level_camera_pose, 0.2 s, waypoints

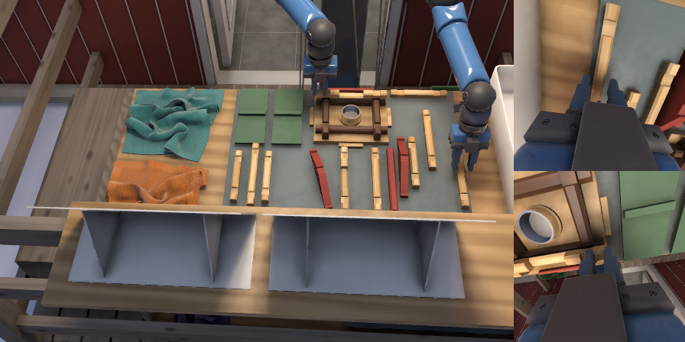R 99 1268 1161, 0 100 0, -100 0 8, 19. L 475 1307 893, -2 97 -26, -100 0 8, 32. Base. Camera 1366, -6 82 57, 100 7 0
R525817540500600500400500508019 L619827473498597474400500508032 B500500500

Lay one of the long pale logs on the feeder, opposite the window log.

R525820540500600500400500509000 L619833473498597475400500508032
